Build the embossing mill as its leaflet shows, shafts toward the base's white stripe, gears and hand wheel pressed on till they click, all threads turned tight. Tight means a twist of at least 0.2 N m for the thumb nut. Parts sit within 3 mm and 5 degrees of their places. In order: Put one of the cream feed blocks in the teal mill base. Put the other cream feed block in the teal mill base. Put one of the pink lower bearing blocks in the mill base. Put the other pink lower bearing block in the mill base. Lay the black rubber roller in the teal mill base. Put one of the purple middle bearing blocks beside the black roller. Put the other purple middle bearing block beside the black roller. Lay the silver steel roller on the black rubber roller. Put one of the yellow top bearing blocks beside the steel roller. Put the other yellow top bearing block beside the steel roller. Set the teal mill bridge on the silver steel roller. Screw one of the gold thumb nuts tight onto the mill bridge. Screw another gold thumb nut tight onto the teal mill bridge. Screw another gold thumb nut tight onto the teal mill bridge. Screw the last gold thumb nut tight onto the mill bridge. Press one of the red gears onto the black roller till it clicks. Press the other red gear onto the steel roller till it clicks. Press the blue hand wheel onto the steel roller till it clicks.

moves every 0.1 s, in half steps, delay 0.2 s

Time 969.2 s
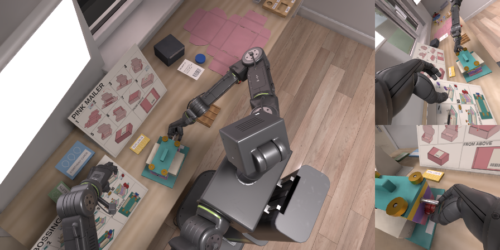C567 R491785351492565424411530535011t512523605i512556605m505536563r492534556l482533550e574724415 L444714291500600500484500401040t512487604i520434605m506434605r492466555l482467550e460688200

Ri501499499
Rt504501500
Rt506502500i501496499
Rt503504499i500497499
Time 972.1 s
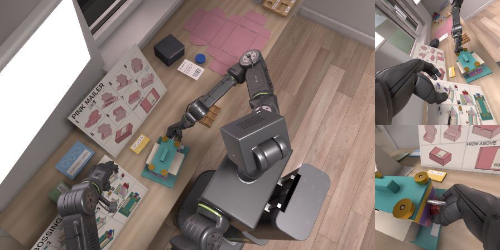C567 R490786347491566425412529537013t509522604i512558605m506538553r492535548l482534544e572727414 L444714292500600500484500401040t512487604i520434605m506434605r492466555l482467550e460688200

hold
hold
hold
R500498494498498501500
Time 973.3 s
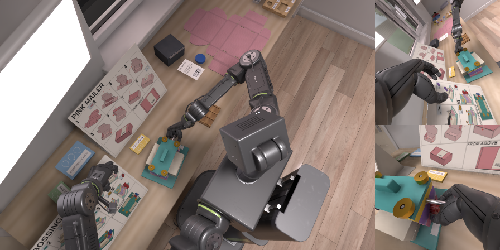C567 R490786347491566425412529536012t509523604i512558605m506538553r492535548l482534544e572727414 L444714292500600500484500401040t512487604i520434605m506434605r492466555l482467550e460688200

hold
hold
hold
hold
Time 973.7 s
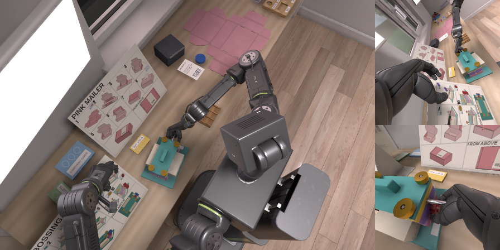C567 R490786347491566425412529537012t509523604i512557605m506538553r492535548l482534544e571728414 L444714292500600500484500401040t512487604i520434605m506434605r492466555l482467550e460688200

hold
R498498479
R497498477
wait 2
R500498483
R502498488
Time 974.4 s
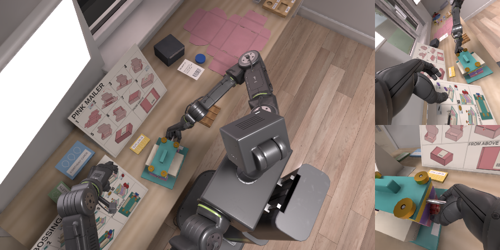C567 R489786346491566425412529537012t509523604i512558605m506538553r492535548l482534544e571728413 L444714292500600500484500401040t512487604i520434605m506434605r492466555l482467550e460688200

R503498497
R504498500
R504498500
hold
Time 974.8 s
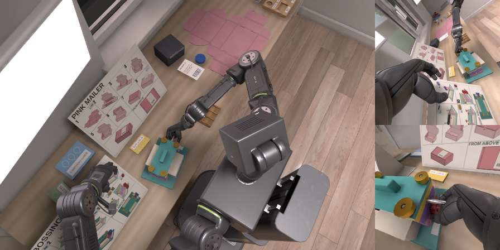C567 R490785346491565425411529536011t509524604i512558605m506538553r492535548l482534544e572727414 L444714291500600500484500401040t512487604i520434605m506434605r492466555l482467550e460688199

hold
R509496518t503507498i502491498r500501499l500501499
R515492537t502504499i501494499m500500501r500501500l500501500
R520476550t502505499m500500502l500500501
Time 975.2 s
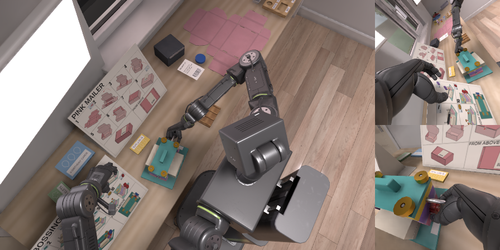C567 R490786347492565424411530535011t510524604i512558605m506538553r492535548l482534544e572727414 L444714291500600500484500401040t512487604i520434605m506434605r492466555l482467550e460688200

R520462550t501507498i501491498
R517464543t502505499i501492498r500500501
R512482530t501503499i500496499
R501506508t500494502i499504502m500499508r500498507l501498506
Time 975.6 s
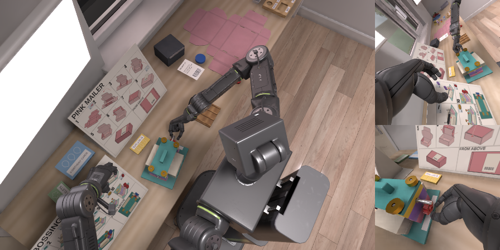C567 R493781355492565424411529535004t512528603i513552604m506538554r492536548l482535544e578721415 L444714291500600500484500401040t512487604i520434605m506434605r492466555l482467550e460688200

R498514496t500494502
hold
hold
hold
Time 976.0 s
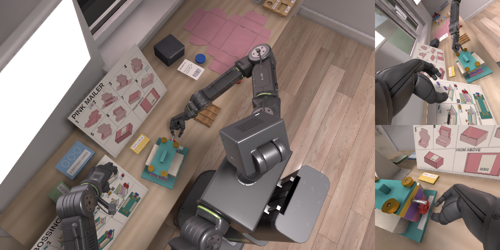C567 R493782357492565424411530535009t512524604i512556606m506536561r492534554l482533549e579719415 L444714291500600500484500401040t512487604i520434605m506434605r492466555l482467550e460688200

R500506496
R499512492500502500500
R499512492
hold
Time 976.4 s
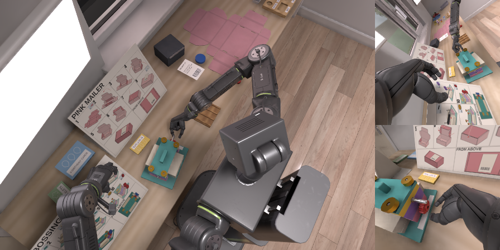C567 R493783356492565424411529535010t512523605i512556606m506536562r492534555l482533550e579720415 L444714291500600500484500401040t512487604i520434605m506434605r492466555l482467550e460688200

hold
hold
L511508506503510501500t500497500i500503500m500503500
L521516515505524502500t500495500i499502500m500502500
L532528526509538505500t501485497i499507499m500507498r500500498l500500498
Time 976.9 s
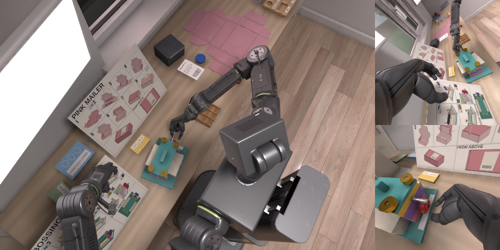C567 R493784355491565424411529536010t512523605i512556606m506536562r492534555l482533550e578721415 L444714291500600500484500401040t512487604i520434605m506434605r492466555l482467550e460688200

L538536534509548507500t500497500i500502500m500502500r499500500l500499500
L543540536511554506500t500503501m500500501r500500501l500500501
L546542538511558506500m500498501r500500501l500500501
L546542539511558506500i500499500
